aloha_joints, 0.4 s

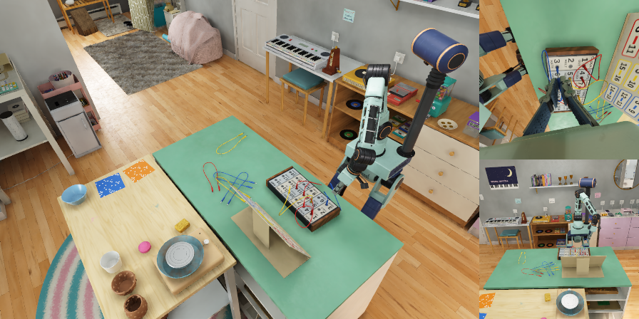R joints 8 16 37 119 -31 57 -52, 404 87 199, 5 -28 -96, 99 17 0, 7. Torso joints 344. Base. Camera 1300 633 1342, -40 -61 -68, -80 59 -6
[0.139, 0.287, 0.643, 2.085, -0.536, 0.993, -0.914, 0.05, 0.344, 0.000, 0.000, 0.000]

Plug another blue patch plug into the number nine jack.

[0.037, 0.336, 0.505, 2.244, -0.926, 1.025, -0.648, 0.00, 0.344, 0.000, 0.000, 0.000]
